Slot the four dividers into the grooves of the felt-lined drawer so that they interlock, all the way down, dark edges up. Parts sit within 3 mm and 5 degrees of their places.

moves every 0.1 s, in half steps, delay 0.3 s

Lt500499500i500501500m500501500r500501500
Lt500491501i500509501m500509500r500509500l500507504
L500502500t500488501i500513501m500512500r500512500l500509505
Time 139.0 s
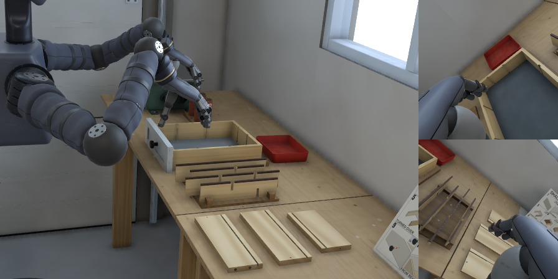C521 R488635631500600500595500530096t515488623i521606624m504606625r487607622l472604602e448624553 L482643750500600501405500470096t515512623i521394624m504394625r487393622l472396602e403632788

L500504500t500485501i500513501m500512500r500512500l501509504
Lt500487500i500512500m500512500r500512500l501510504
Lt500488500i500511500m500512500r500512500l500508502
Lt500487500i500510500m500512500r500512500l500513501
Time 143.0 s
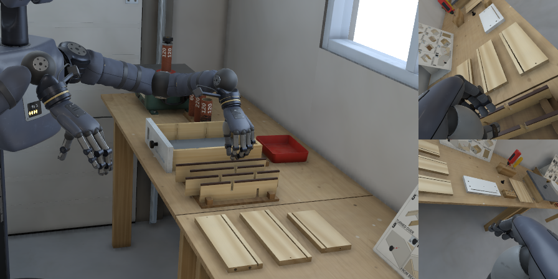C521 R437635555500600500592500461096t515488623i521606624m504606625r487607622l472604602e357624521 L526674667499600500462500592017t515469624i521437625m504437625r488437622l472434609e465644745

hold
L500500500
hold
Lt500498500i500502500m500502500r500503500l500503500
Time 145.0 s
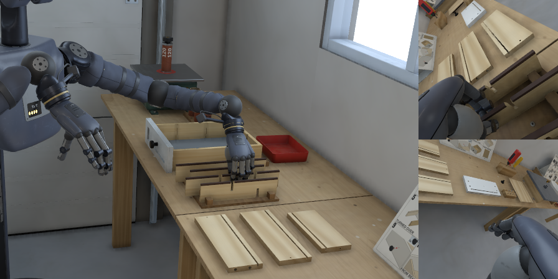C521 R437635555500600500592500461096t515488623i521606624m504606625r487607622l472604602e357624521 L527690668500600500467500594003t515463625i521446625m504446625r487447622l472447609e463650744

L500430500e511468504
L498416502500496500500
L497414509500492500500i499505498
L491432530500472500500
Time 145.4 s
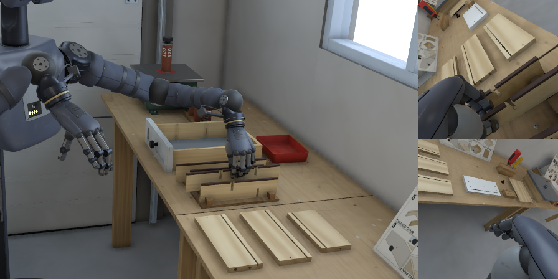C521 R437635555500600500592500461096t515488623i521606624m504606625r487607622l472604602e357624521 L527681668500600500467500594002t516462624i521445626m504446625r487447621l473448609e464646744

L485456555500450502500
L478478575500434502500
L476492585500426500500
L476498585500422500500
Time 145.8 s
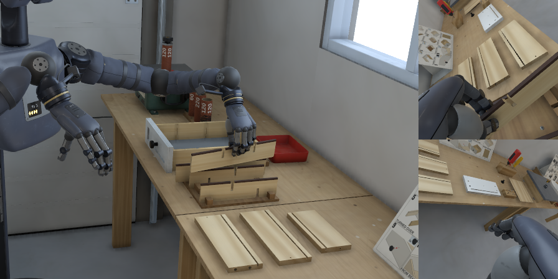C521 R437635554500600500592500461096t515488623i521606624m504606625r487607622l472604602e357624521 L526666675500600500448500585002t516462624i521445626m504445625r487447621l473448609e462640752

L476500585498420502500
L476500585498420502500
L474500586500420500500
L474500586500420500500
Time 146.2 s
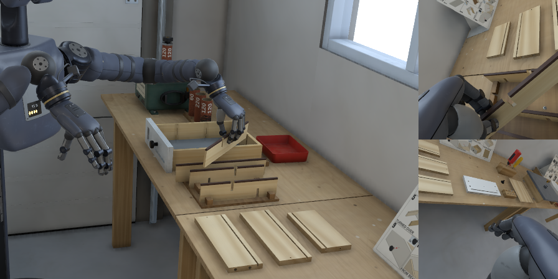C521 R437635555500600500592500461096t515488623i521606624m504606625r487607622l472604602e357624521 L520665694500600500409500542002t516462624i521445626m504445625r487447621l473448609e451634767

L476500585500420502500
L476500585500420502500
L476502587500420502500t499493498r501501500l500499500
L476500587500420502500
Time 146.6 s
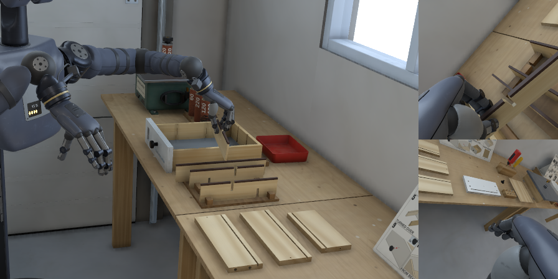C521 R437635555500600500592500461096t515488623i521606624m504606625r487607622l472604602e357624521 L515665713501600499401501483002t516462624i521445626m504445625r487447621l473448609e443628774

L476500587500420502500
L476502585500420502500
L474500586500420502500
L476500585500420502500
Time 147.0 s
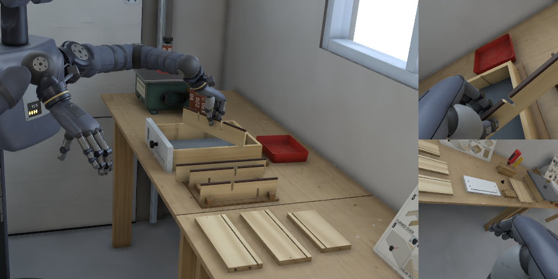C521 R437635555500600500592500461096t515488623i521606624m504606625r487607622l472604602e357624521 L510665732501600499429500430002t515462624i521445626m504445625r488447622l473447609e440625777

L476502583500422502500
Re500500498 L480508570500434502500e495480505
Re500500498 L484514558500448502500e495474505
L486516549500456500500
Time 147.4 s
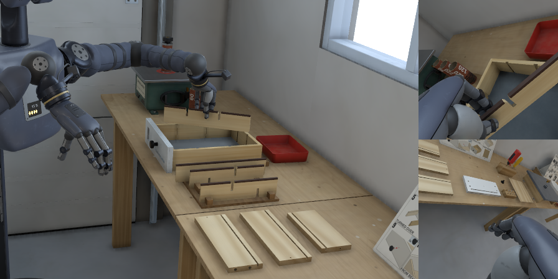C521 R437635555500600500592500461096t515488623i521606624m504606625r487607622l472604602e357624521 L505665751502600500480500402002t515462624i521445626m504445625r488447622l473447609e438624778

L487518541500462500500
L491520530500470502500
L495516519500482502500
L497508507500492500500
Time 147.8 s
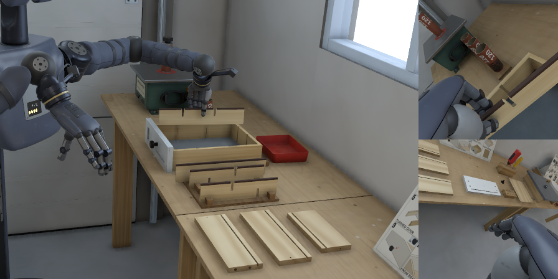C521 R437635555500600500592500461096t515488623i521606624m504606625r487607622l472604602e356624521 L501669762502600500516500401002t515462624i521445626m504445625r488447622l473447609e437620779

Le500498502
hold
Le502498502
hold
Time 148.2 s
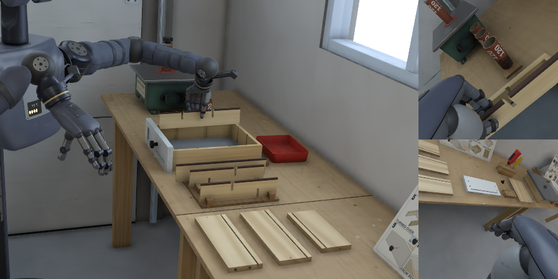C521 R437635555500600500592500461096t515488623i521606624m504606625r487607622l472604602e357624521 L501671764501600501525500403002t515462624i521445626m504445625r488447622l473447609e437620779

hold
L500500500
L500502500500502502500
Re500500498 L502506498503502504500e509494494
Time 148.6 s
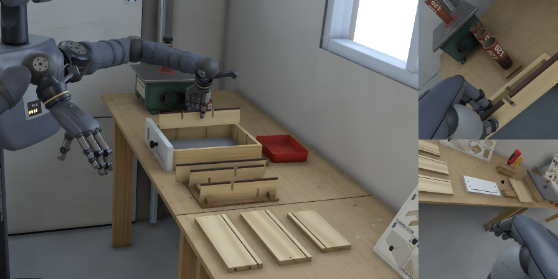C521 R437635555500600500592500461096t515488623i521606624m504606625r487607622l472604602e357624521 L501671764501600501524500403002t515462624i521445626m504445625r488447622l473447609e437620779

L504508497507502505500
L504504501509502505500
L501506504
L500506502
L498510500
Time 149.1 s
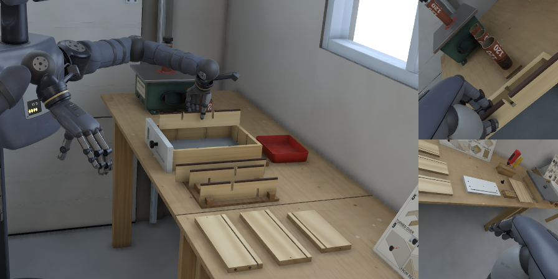C521 R437635555500600500592500461096t515488623i521606624m504606625r487607622l472604602e356624521 L501672764498600504523504403002t515462624i521445626m504445625r488447622l473447609e439620778

L500512500
L500512500
L500510500
hold
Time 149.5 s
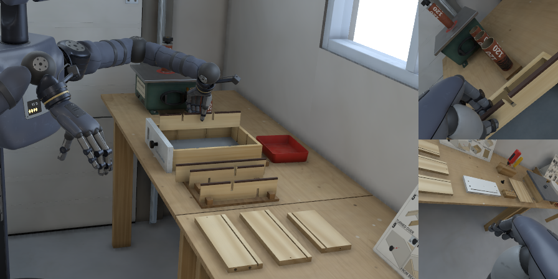C521 R437635555500600500592500461096t515488623i521606624m504606625r487607622l472604602e356624521 L501674765498600505523506403002t515462624i521445626m504445625r488447622l473447609e439620777

hold
L500500500
L500510498
L498520498
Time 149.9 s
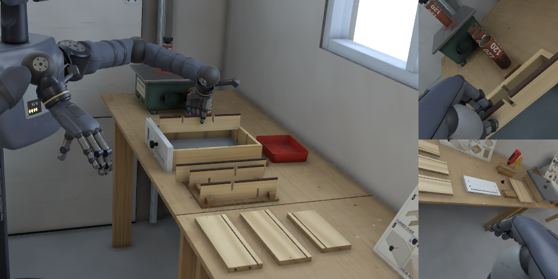C521 R437635555500600500592500461096t515488623i521606624m504606625r487607622l472604602e356624521 L501676765498600505523506403002t515462624i521445626m504445625r488447622l473447609e439620777

L498530500502500500500
L500538500
L500540500
L500538500
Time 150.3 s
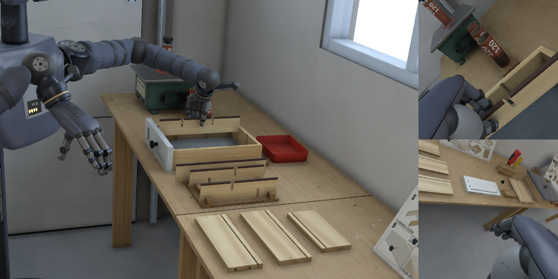C521 R437635555500600500592500461096t515488623i521606624m504606625r487607622l472604602e356624521 L501680765498600506523506403002t515462624i521445626m504445625r488447622l473447609e440621777

L500528500
L498518500t500495499i500504499
L500508500t500498500i500501500
L500504500t500501500i500499500m500499500r500499500l500499500
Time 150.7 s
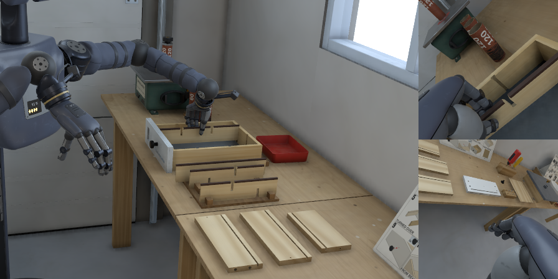C521 R437635555500600500592500461096t515488623i521606624m504606625r487607622l472604602e356624521 L501688765498600506523507403002t515462624i521445626m504445625r488447622l473447609e441623776

Lt500502500i500498500m500497500r500497500l500498500
Lt500503500i500497500m500496500r500496500l500496500
L500500500t500504500i500496500m500495500r500495500l500495500
Lt500504499i500494499m500494500r500492500l500493500
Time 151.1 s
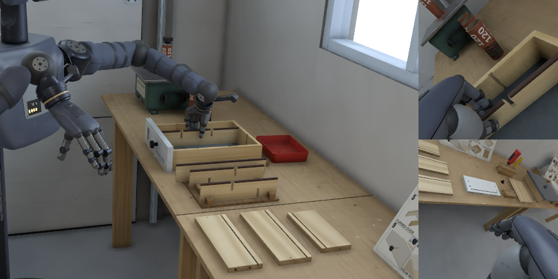C521 R437635554500600500592500461096t515488623i521606624m504606625r487607622l472604602e356624521 L501690765498600506523506403005t515464625i521443626m504444625r488446622l473446609e441623776

Lm500496500l500492500
Lt500502500i500498500
L500494500
L500486500
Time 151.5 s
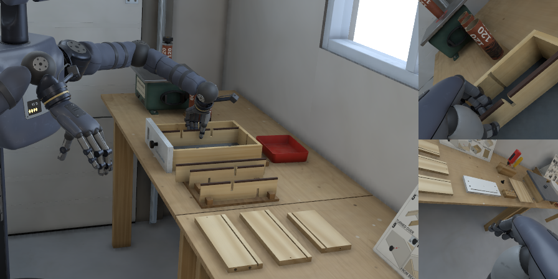C521 R437635555500600500592500461096t515488623i521606624m504606625r487607622l472604602e356624521 L501690765498600506523507403016t515468624i521438625m504438625r488438622l473438609e441623776

L500468500
L500446500l500499500
L501436492500506500500
L504444479500518500500
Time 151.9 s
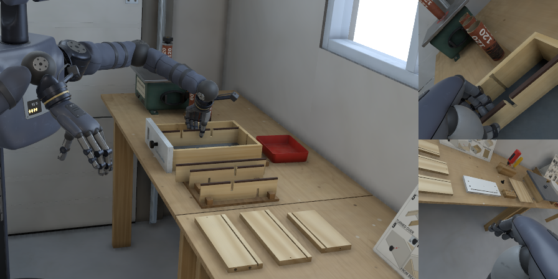C521 R437635555500600500592500461096t515488623i521606624m504606625r487607622l472604602e356624521 L501686765498600506522506403017t515470625i521437625m504437625r488437622l473435609e441623777

L513464457500536500500
L521484432498556500500
L524496413498568500500
L525500406498574500500
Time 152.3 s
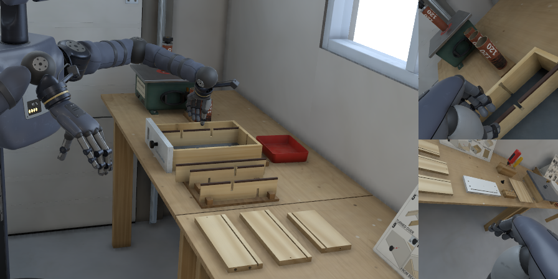C521 R437635555500600500592500461096t515488623i521606624m504606625r487607622l472604602e356624521 L502675760499600506508506401017t515470625i521437625m504437625r488437622l473434609e440621777

L526500406498576500500
L527500408498576500500
L526500406498576500500
L526500406498576500500e513500492
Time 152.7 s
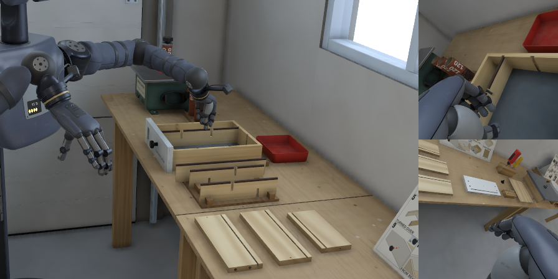C521 R437635555500600500592500461096t515488623i521606624m504606625r487607622l472604602e356624521 L508674740501600505455505411017t515470625i521437625m504437625r488437622l473434609e442622775

L526500406498576500500e513498492
L526500406496576501500
L527502408496574501500
L527500408498574500500
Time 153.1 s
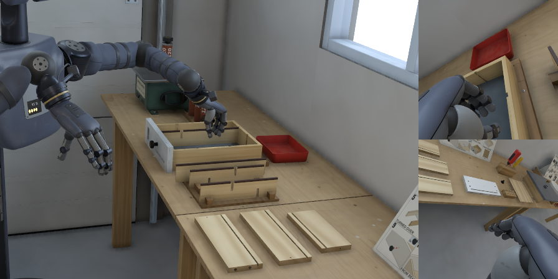C521 R437635555500600500592500461096t515488623i521606624m504606625r487607622l472604602e356624521 L514674719503600503413504451017t515470625i521437625m504437625r488437622l473434609e446623773

L527500408498576502500
L528500406498576502500
L528500406498576500500
L528500406498576500500e541506456
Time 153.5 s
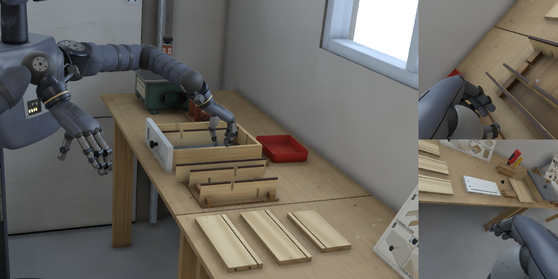C521 R437635555500600500592500461096t515488623i521606624m504606625r487607622l472604602e356624521 L519674701502600501400502499017t515470625i521437625m504437625r488437622l473434609e449624770

L529500408498576502500e547504445
L529500408498576502500
L527512408498572500500
L526528412500570500500
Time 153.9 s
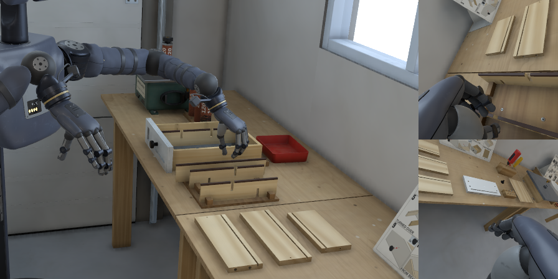C521 R437635555500600500592500461096t515488623i521606624m504606625r487607622l472604602e356623521 L525674680501600500416501554017t515470625i521437625m504437625r488437622l473434609e457627762

L521534432500556500500
L513524457500536498500
L505512481500518498500
hold
